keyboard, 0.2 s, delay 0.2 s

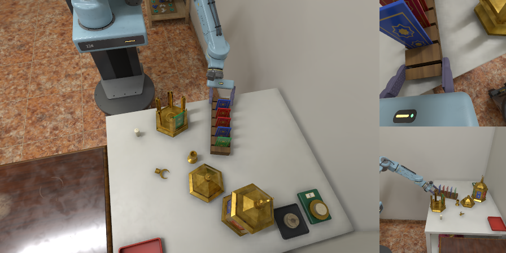R 124 680 490, -7 58 -81, -100 0 9, 72. Camera 707, 4 88 48, 100 -5 0

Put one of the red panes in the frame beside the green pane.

> r40 x40
